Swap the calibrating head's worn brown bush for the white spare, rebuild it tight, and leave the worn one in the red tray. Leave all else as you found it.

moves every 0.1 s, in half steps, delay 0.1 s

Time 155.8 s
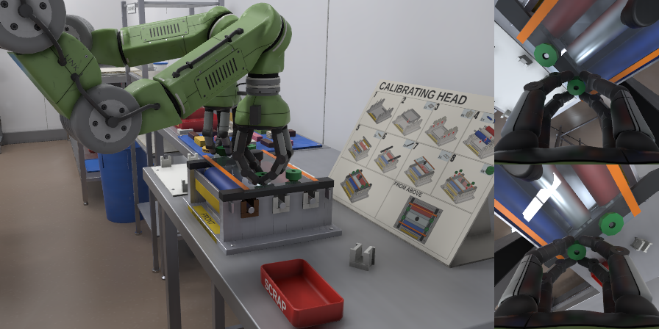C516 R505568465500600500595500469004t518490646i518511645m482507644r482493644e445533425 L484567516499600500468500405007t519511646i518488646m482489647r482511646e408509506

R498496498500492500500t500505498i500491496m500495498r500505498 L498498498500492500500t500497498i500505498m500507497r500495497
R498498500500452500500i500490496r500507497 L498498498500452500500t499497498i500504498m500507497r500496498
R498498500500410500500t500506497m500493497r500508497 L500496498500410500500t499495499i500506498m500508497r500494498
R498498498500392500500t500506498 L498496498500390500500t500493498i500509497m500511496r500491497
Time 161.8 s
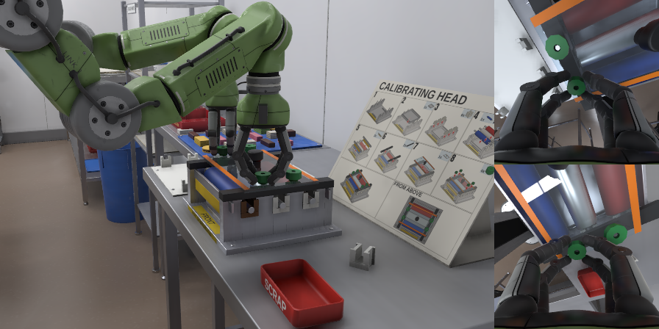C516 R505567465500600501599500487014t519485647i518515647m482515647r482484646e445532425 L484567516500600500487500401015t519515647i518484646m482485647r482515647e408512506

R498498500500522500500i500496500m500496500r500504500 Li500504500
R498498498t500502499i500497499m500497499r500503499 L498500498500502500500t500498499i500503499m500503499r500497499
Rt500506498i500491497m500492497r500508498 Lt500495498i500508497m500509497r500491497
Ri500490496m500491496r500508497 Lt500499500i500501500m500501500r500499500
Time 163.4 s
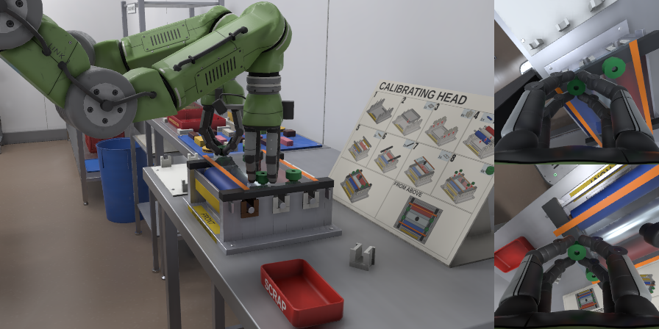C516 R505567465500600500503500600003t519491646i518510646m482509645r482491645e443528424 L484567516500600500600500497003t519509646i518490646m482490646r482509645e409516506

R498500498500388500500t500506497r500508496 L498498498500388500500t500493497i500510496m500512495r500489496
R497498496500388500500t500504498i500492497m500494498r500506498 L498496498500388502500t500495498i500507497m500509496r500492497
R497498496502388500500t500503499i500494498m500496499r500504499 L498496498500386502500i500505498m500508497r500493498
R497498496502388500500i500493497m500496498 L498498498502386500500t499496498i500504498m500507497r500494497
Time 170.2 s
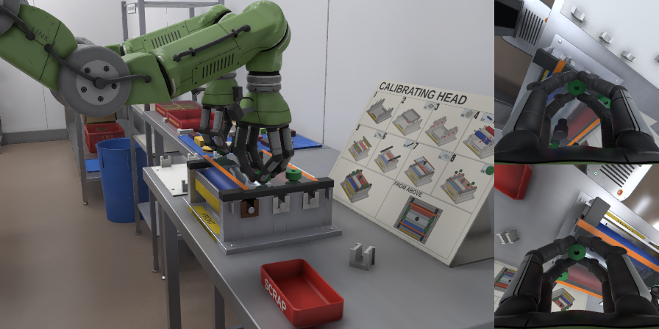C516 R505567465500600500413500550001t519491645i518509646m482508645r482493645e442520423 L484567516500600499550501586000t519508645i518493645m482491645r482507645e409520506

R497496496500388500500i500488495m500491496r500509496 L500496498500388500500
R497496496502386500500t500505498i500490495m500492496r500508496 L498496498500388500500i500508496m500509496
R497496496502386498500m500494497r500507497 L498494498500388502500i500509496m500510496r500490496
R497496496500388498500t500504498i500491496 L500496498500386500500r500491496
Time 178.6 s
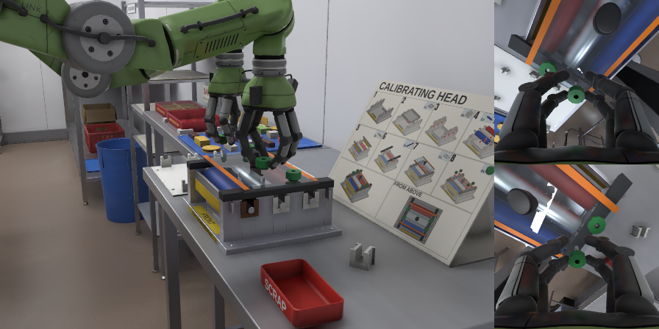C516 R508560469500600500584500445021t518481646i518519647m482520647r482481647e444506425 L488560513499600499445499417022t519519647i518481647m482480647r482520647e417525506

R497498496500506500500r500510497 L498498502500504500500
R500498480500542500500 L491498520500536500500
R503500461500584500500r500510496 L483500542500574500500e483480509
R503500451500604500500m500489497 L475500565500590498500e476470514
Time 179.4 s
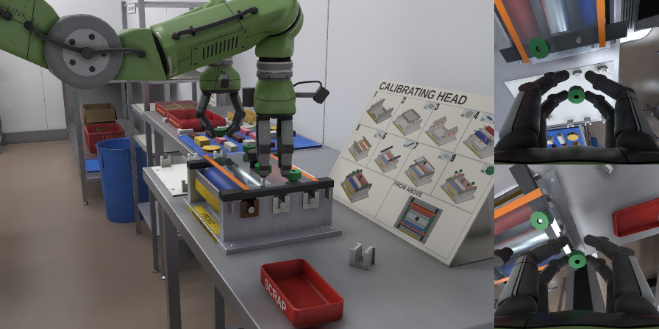C516 R509560454500600501494501400021t518481646i518519647m482520647r482481647e441510420 L481562535500600500400500493022t519519647i518481647m482480647r482520647e411520511

R506514452498608500500m500488496 L473564578502594500500m500511497
R505526459498610500500 L476576569502594500500
R502536467500610500500 L478580561502596500500
R500544478500608500500 L483578544502596500500
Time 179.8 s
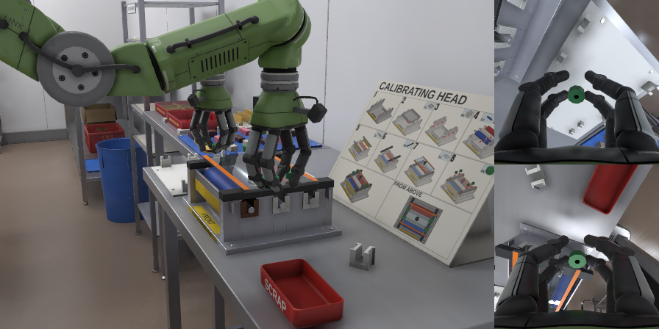C516 R511565445500600500422500438021t518481646i518519647m482520647r482481647e440516418 L476577552499600499420500560022t519519647i518481647m482480647r482520647e409522515

R500550488498608500500m500488496 L490572524502590498500m500512497
R499550494498608500500 L494560509502558498500
R499550496500608500500 L498546500r500489497
R499550496500610498500 L497526496m500512496
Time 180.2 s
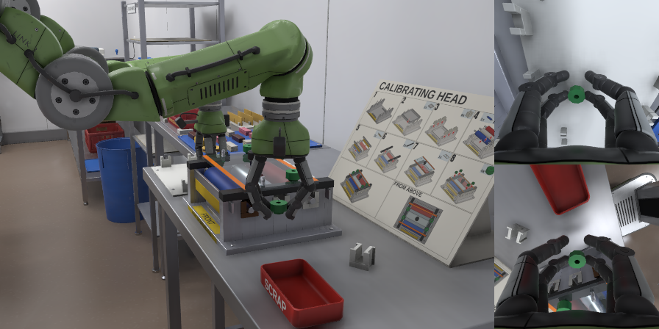C516 R511576442499600500401499515021t518481646i518519647m482520647r482480647e439523417 L474592557500600499462501593022t519519647i518481647m482481647r482520647e409524517

R497552496500610498500m500488496 L497508496
R497552496500608500500 L498500498
R498550498500604500500m500487496 Lr500488496
R498546500500568498500
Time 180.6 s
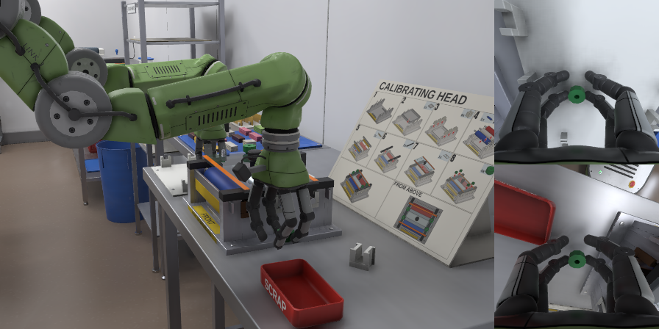C516 R511588442499600500444500583021t518481646i518519647m482520647r482480647e439529417 L474594557500600500462500592022t519519647i518481647m482481647r482520647e408525516

R498542500500526498500t500497500i500502500m500490496r500508497 Lt500502500i500498500m500509496r500490496
R498526498t500492500i500508500m500497497r500502497 Lt500508500i500492500m500502497r500496497
R498508498t500492500m500498497r500501497 L500500498500502500500m500501497r500498497
Rm500500498r500501498 Lm500500497r500499497
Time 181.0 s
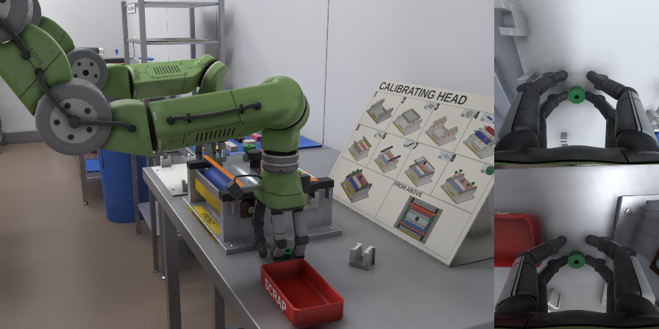C516 R511595442500600500463500593031t518476646i518523647m482519645r482479646e438532417 L474594557500600500462500592031t519524647i518477647m482480646r482520646e408525516

Rm500501499r500500499 L498498500m500499498r500500498
Rm500502500r500499500 Lm500498499r500501499
Rm500503501r500498500 Lm500498501r500502501
Rm500504501r500497501 Lm500497502r500504502
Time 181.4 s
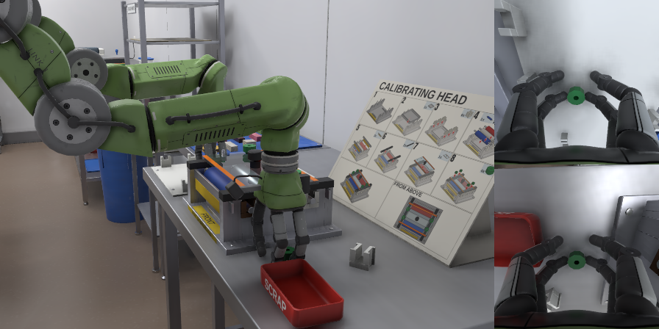C516 R511595442500600500463500593038t518473646i518527647m482521644r482478645e438532417 L474594557500600500463500593038t519527647i518473647m482478644r482521644e408525516

Rm500505502r500496502 Lm500496502r500505502
R498496498t500502500i500498500m500501501r500499502 L498496498t500498500i500502500m500499502r500501502
R498478498t500505500i500495500m500497501r500503501 L498476498t500495500i500505500m500503501r500497501
R500454500500504500500i500495500 L500454498500504500500
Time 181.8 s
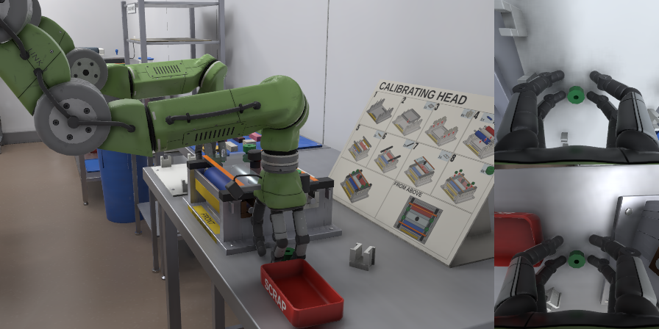C516 R511595442500600500463500593036t518474646i518526647m482525646r482475647e438532416 L474593557500600500463500593036t519526647i518474647m482475646r482525647e408525516

R498430500500538500500t500505500i500495500m500496500r500505500 L500438498500542500500t500495500i500505500m500505500r500495500
R498412498500578500500t500505500i500495500m500496500r500504500 L498430498500586500500t500499500i500501500m500501500r500499500
R500402498500596500500t500503499i500495499m500495499r500505499 L498428500500606502500t500496499i500506498m500506498r500493498
R500402500500600502500t500501500i500498500m500499500r500502500 L498428500500610502500t500499500i500502500m500502500r500498500
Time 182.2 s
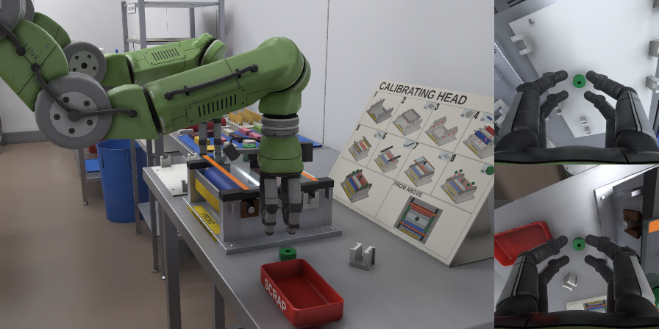C516 R511578442501600500500500600023t518481646i518520647m482520646r482480647e438530417 L474579557501600500505500600026t519521647i518479647m482479647r482521647e408522516

R502412512500602502500t500502499i500496499m500497499r500504499 L500428498500612502500t500498499i500504499m500504499r500496499
R507426527500602502500t500507498i500491497m500491497r500509497e529460515 L503430493500612502500t500494498i500508497m500509497r500492497
R515450552500602502500t500500501i500499500m500499500r500501500e534454522 L513438479500612500500t499500500i500501500m500501500r500499500
R519474576500602500500i500503501m500502501r500497501e540462533 L520448466498612500500t500497500i500505499m500504499r500495499
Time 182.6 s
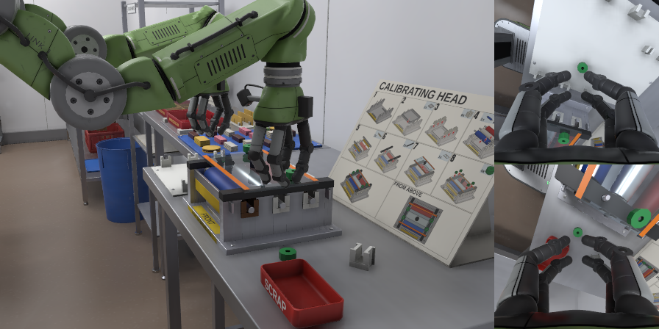C516 R513560446500600500570500571012t518485645i518513645m482514645r482487645e443524419 L475564556501600501578499563015t519516645i518485644m482486644r482514644e409514516

R524488589500600500500m500505502e546480543 L530468454500610502500t500502501i500496502m500495502r500505502
R524500591500600500500t500499500e549498548 L537486447500610502500t500501501e519466491
R522516577500600500500e527506528 L541496442500612500500e518472489
R516530556502596498500 L540498440500612500500
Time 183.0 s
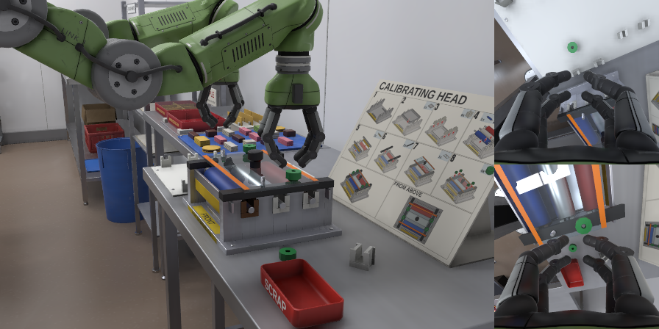C516 R518559465499600499600501503020t518482647i518518646m482518646r482482646e453518427 L482558546500600501599501483019t518518646i518483646m482483646r482517646e412506515

R507538529502562498500 L538496438500610500500
R499540508502522498500 L538496438498610500500
R496526499 L538498440498610498500
R497508496 L538502440498610498500
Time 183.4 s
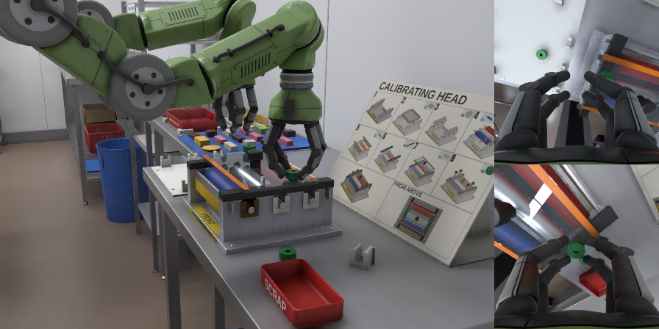C516 R519567471500600499594500466020t518482646i518518646m482518646r482482646e456523432 L491558533499600501552501415020t518518647i518482646m482482646r482518646e417502512

R500500498502500500500 L533516447500610498500
Rt500502500i500498500m500498500r500502500 L527530459500606498500t500498500i500501500m500501500r500499500
Rt500505500i500496500m500496500r500504500 L516536477500568500500t500495500i500504500m500504500r500496500
Ri500496500m500495500r500504500 L503536493500524500500
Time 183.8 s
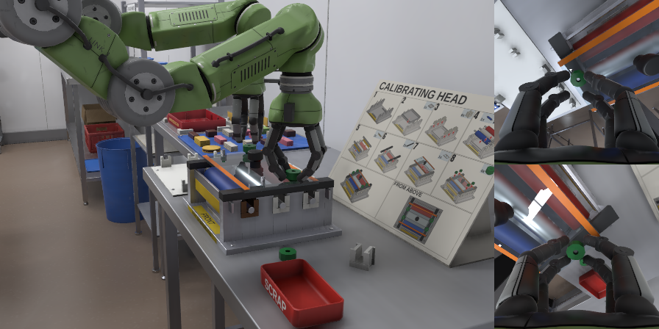C516 R520568471500600500594500466018t518483646i518517646m482517646r482483646e456525431 L499563522500600501476501403019t518517647i518483646m482482646r482518646e422500509

Rt500505500i500496500m500495500r500504500 L498524498t500495500i500504500m500504500r500496500
Rt500504500i500496500m500495500r500504500 L496512501t500496500i500504500m500504500r500496500
Rt500502499i500497499m500497499r500503499 Li500504500m500504500r500496500
Rt500505498i500492497m500493497r500508497 Lt500497499i500504499m500504499r500496499
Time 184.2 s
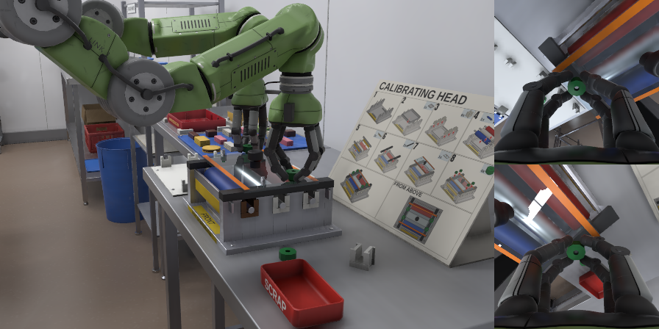C516 R520568471500600500594500466009t518488647i518513646m482512646r482488646e456525431 L499568522500600501472500404008t518511647i518487646m482487646r482513646e423502509

Rt500503498i500495498m500496498r500505498 Lt500493497i500509496m500510496r500490496
Rt500505498i500494498m500495498r500505498 Lt500493497i500509496m500510496r500490496
R498498498500494500500t500507498i500493498m500494498r500506498 L498500500500494498500t500495498i500507498m500508497
R498498498500456500500t500507498i500491497m500492497r500508497 L498498500498458498500
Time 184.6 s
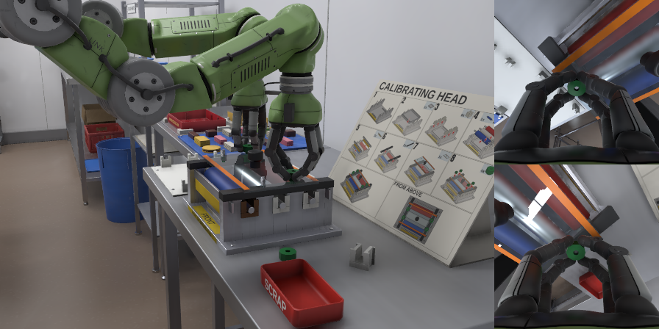C516 R520568471500600500594500466004t519489646i518509645m482508645r482491645e456525431 L499568522500600500472500404000t518508645i518492645m482490645r482510646e423502509

R498498498500414500500t500507498r500508497 L498498500498414500500i500504499r500493497
R498498498500392500500t499507497i500491496m500492497r500508497 L498500498500392500500i500504498m500506497
R498498498500388500500i500491496r500509497 L498498498500388500500
R498498498500386500500r500508497 L498498498500386500500
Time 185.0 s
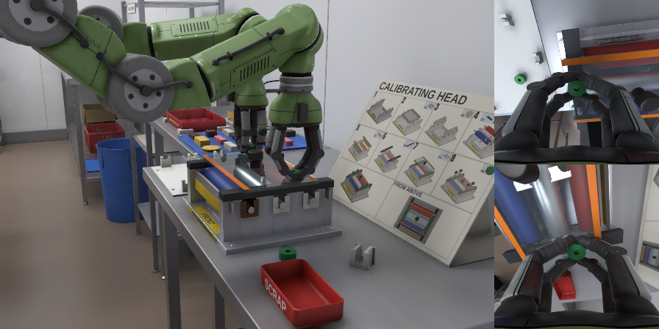C516 R519568471500600500595500530001t519492646i518508645m482507645r482493645e456524431 L499568522500600500536500407000t519508645i518493645m482490645r482509645e422504509

R498498498500386500500t499505498i500492497m500494498r500507498 L498500498500386500500
R498498498500388500500t499504499i500494498m500495498r500505498 L498498498500388500500
R498498498500388500500t500503499i500495499m500496499r500503499 L498498498500388500500i500505497m500508497r500493497
R498498498500388500500t500502499i500496499m500497499r500502499 L498498498500388500500e504508501
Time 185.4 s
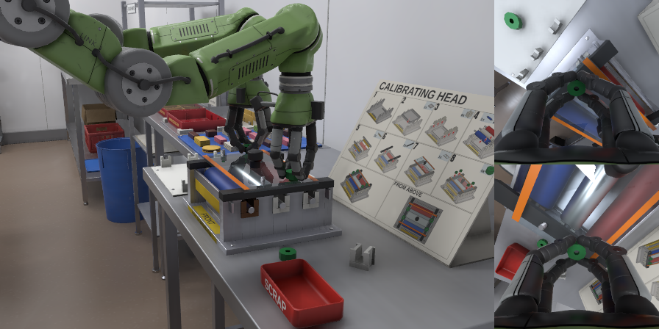C516 R519568471500600500539500592001t519492646i518509646m482507645r482493645e455522431 L499568522501600500594499466000t519507645i518493645m482490645r482509645e422508509

R498498498500388500500t500501499i500497499m500498499r500501499 L498498498500388500500t500496498i500506498
R498500498500388500500t499501500i500498499m500499500r500501500 L498498498500386500500t500495498i500507498m500509497r500492497
R498500498500386500500t499501500r500500501 L498498498500386500500i500507497m500509496
R497498496500386500500t499500500i500499500m500500501 L500498498498388500500
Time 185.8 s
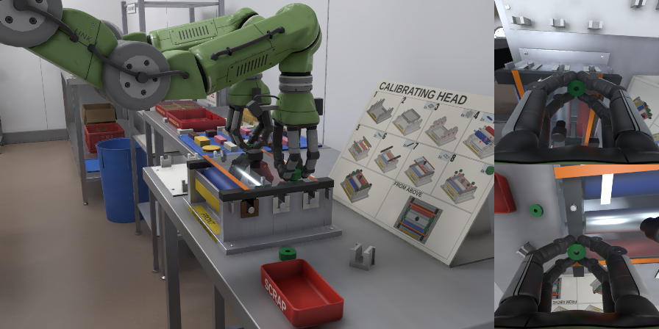C516 R519568471500600500456500590002t519491646i518509646m482508645r482492645e455519431 L498568522501600500587499550000t519507645i518493645m482490645r482509645e422511509

R497500496500388500500m500501500 L500498498498388500500t500496498i500505497m500508497r500493497
R498500498500388500500r500499500 L500498498500388500500i500504498m500507497r500494497
R497500496498388500500i500499500 L500498498500388502500t499497499m500506498r500495498
R497500496498388500500 L500498498500388500500
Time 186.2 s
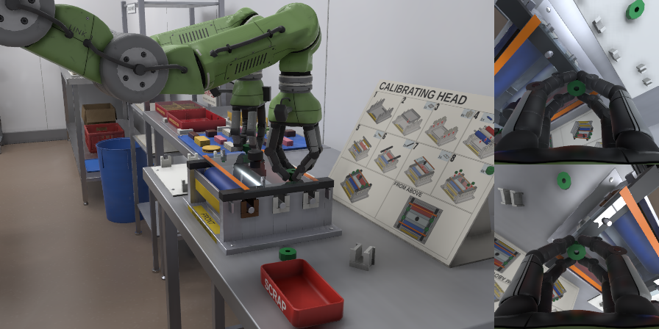C516 R519568471500600500403500525003t519490646i518510646m482508646r482492646e454516430 L498568522501600500520500598000t519507645i518493644m482490645r482508645e422515509

R498500498500386500500 L500498498500386500500i500505498m500507497r500494497
R499500496500386500500 L500498500500386500500
R499500496500388500500m500501501 L500498500500388500500
R500500498500388500500 L500498500500388500500t500497499i500503499m500506498r500495498
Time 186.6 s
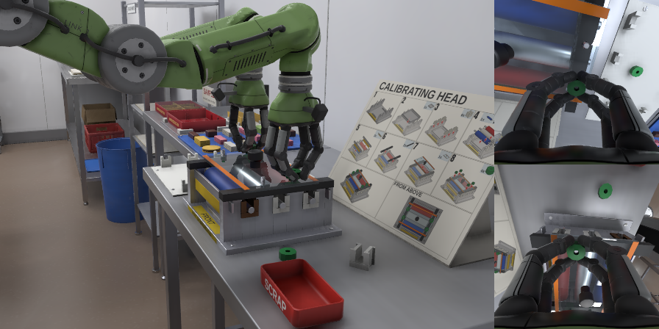C516 R519567471500600500418500443003t519490646i518509646m482508645r482491646e454513430 L498568522500600500438500579000t519507645i518493644m482490645r482509645e423518509

R500500498500388500500 L500498500500386500500m500505498
R500500498500388500500 L500498500500386500500e504504501
R500500498500386500500 L498498500500388500500t500498499r500496498
R500500498500386500500 L498498500500388500500i500502499m500504498
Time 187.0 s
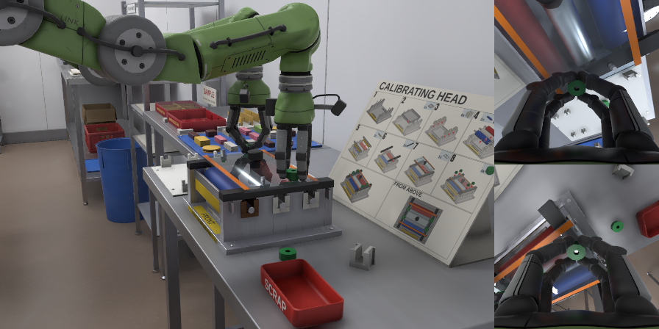C516 R519567471500600500489500401003t519490646i518509646m482508646r482491646e454510430 L499568522500600500400500504000t519508646i518493645m482490645r482509645e424520509

R500500498500388500500 L500498500500388500500m500504499r500497499
R498500498500388500500 L498498500500388500500
R498500498500392500500t500501500 L498498500500392500500r500496498
R498500498500430500500t500499500i500502500m500503500r500498500 L498500498500428500500t499500500i500499500m500502499r500498499
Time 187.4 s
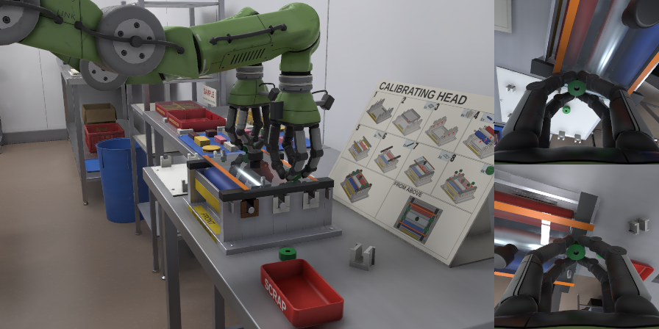C516 R519567471500600500568499427003t519490646i518509646m482508646r482491646e454507430 L499568522500600500431500428000t519508646i518493645m482490646r482509645e424522509

R498500498500478500500t500495500i500506500m500507501r500494501 L498500498500478498500t499506500i500494501m500496500r500504500
R498500498500538500500t499493500i500508500m500510501r500492501 L498498500500540498500t499509501i500490502m500493501r500508501
R498498498500588500500t499493500i500508500m500509501r500493500 L498498500500588500500t500509501i500490502m500492501r500508501
R498498500502610500500m500505500 L498498498500610500500r500507501
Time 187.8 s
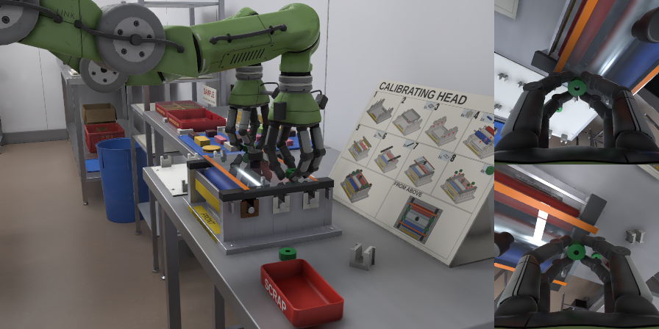C516 R519568471500600499567499426015t519484647i518515646m482515647r482485647e454507430 L499568522501600500430500429012t518515646i518486646m482486646r482514646e424523510

R498498500502614500500r500498500 L497500496500614500500r500503500
R498498498500614500500 L498500498500612500500i500499500m500499500r500501500
R498498500500612500500 L498498500500612500500
R498498500500612500500 L498498500500612500500
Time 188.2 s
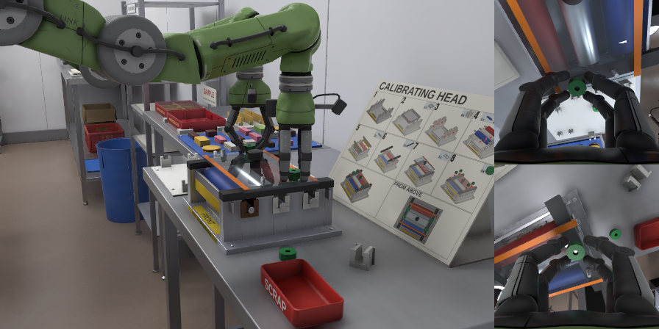C516 R519568471500600500487500401021t518482646i518519646m482518646r482482647e454510430 L499568522500600499400500507020t519518647i518482647m482482646r482518646e424521509

R498498500498612500500i500499500 L498498500500612498500
R498498500498612500500 L498500498500612498500
R498500498500612498500e502508502 L498500498502612500500
R498500498500612498500 L498498500502612500500
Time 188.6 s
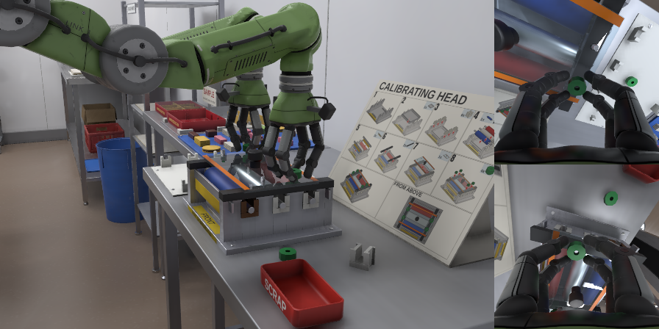C516 R519568471500600500417500445020t518482646i518518646m482518646r482482647e454514430 L499568522500600499440501580020t519518647i518482647m482482646r482518646e423519509

R498498498500612500500 L498498500500614500500
R498498500500612500500 L498498498500614500500
R500498500500614500500 L498498498500612500500
R498500498500612500500 L498500498500612500500e498480500
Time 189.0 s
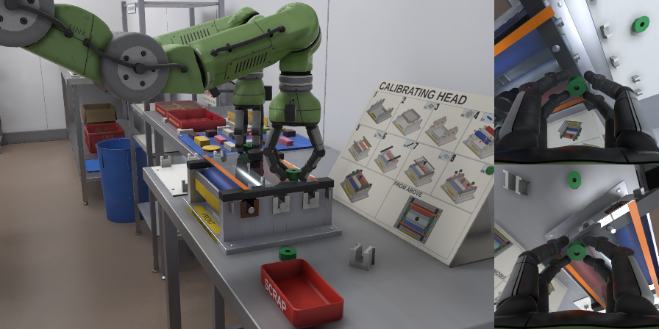C516 R519568471500600500404500527020t518482646i518518646m482518646r482482647e454516430 L499568522500600500522500598020t519518647i518482647m482482646r482518646e423516509

R498500498500612500500 L498498500500612498500
R498500498500612500500 L496498501500612498500
R498498500500612500500 L498498498500612498500
R498498500500612500500 L498500498502612500500
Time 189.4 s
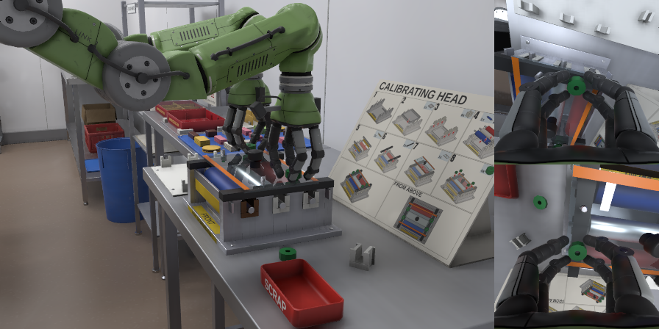C516 R519568471500600500458500591020t518482646i518518646m482518646r482482647e455519431 L499568522500600499588500547020t519518647i518482647m482482646r482518646e423512509

R498498500500612500500 L498500498502612500500
R498498498500614500500 L498498500500612500500
R498498498500614498500 L498498500500612500500
R498500498500612500500 L498498500500612498500
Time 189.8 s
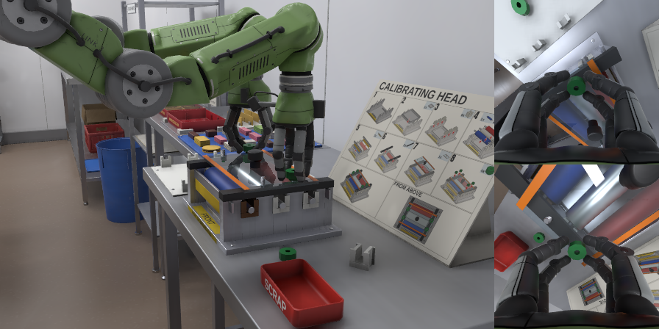C516 R519567471500600500542500591020t518482646i518518646m482518646r482482647e455522431 L499568522500600500593500464020t519518647i518482647m482482646r482518646e422509509

R498498500500612500500 L498498498500614498500
R498498500500612500500 L498498500500614500500
R498498500500612498500t500502500i500499500m500498500r500502500 L498498500500612500500t500498500i500502500m500502500r500499500
R498500498500612500500t500505500i500496500m500495500r500505500 L498498500500612498500t500495500i500505500m500505500r500496500e502478500
